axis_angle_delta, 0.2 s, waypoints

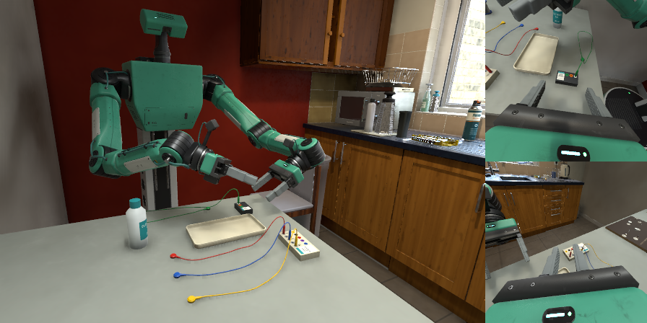R 851 -38 960, 67 67 -32, 74 -62 26, 28. L 756 74 874, -12 -84 -54, -99 15 0, 82. Camera 1370 -410 1177, -81 53 -26, 55 84 2

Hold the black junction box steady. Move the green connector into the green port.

right position: -4.9 -0.3 -1.4; rotation: -0.13 0.65 0.75 9.3
left position: 0.0 0.0 0.0
